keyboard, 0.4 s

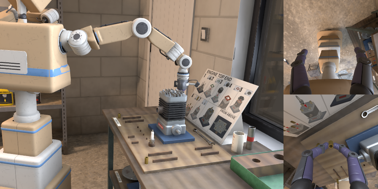R 219 436 1371, 0 100 0, -23 0 -97, 7, tips 0 -12 146, 0 12 146. L -490 316 1604, 0 100 0, 99 0 -17, 126, tips 0 75 146, 0 -74 147. Base. Camera 529, 1 27 96, 100 -4 0

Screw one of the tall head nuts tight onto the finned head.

R> a15 r91 s35 q42 x7
